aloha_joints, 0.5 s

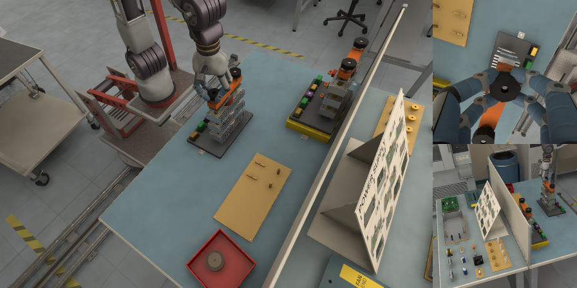R joints 12 1 109 0 69 147, 715 -89 259, 0 0 -100, -94 -34 0, 14, tips 19 -15 145, 18 15 146, -18 15 145, -18 -15 145. Torso joints 320. Camera 1057 -511 766, -37 44 -82, 83 56 -8
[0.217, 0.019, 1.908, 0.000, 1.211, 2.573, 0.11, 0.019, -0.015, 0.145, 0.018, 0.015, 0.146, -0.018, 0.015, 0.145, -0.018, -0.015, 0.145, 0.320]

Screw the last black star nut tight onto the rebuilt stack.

[0.216, 0.019, 1.910, -0.001, 1.209, 2.920, 0.12, 0.019, -0.016, 0.145, 0.018, 0.016, 0.146, -0.018, 0.016, 0.145, -0.018, -0.016, 0.145, 0.320]
